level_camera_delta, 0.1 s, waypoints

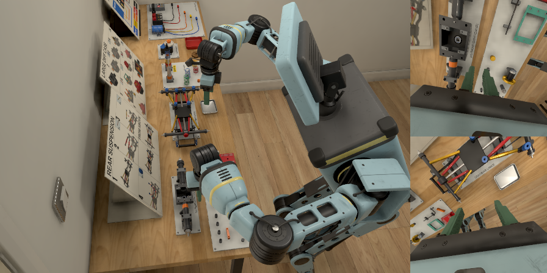R 18 972 1138, -1 100 0, 21 0 98, 70. L 0 1052 706, -1 100 1, 99 1 14, 20. Base. Camera 1147, 0 73 68, 100 0 0

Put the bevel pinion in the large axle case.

R500501500500500500500 L524500487500501498501 B500500500
